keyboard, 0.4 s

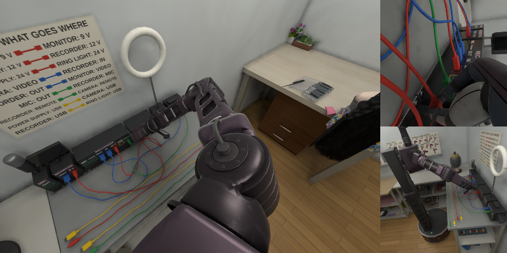R -266 640 427, -43 79 43, -75 -4 -66, 1, tips 13 29 104, 14 48 106, 6 38 53, -9 36 47, -19 35 43. Base. Head -59 52. Camera 698, 0 79 61, 100 0 0

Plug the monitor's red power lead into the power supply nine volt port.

> a1 w1 x1 thumb 3 11 -10 index 3 -9 -11
